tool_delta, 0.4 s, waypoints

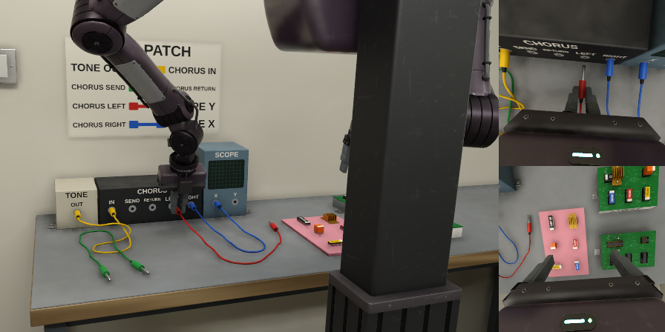R 300 259 1267, -9 97 23, 93 0 36, 110. L -166 382 1254, -13 93 35, 93 0 36, 12. Base. Camera 440, 1 21 98, 100 -4 0

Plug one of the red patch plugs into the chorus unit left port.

R500501500 L500501508500500500488 B500500500
